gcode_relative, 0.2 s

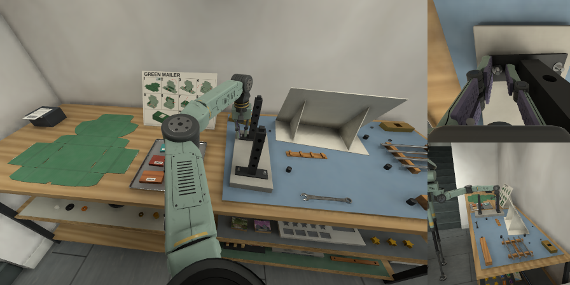R 878 -114 68, -2 -12 -99, -14 -98 12, 20. Base. Camera 240 3 557, 75 3 -66, 3 -100 0

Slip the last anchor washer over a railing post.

G91 G1 X0.7 Y2.1 Z12.2 A0.0 B0.0 C0.0 S20.2
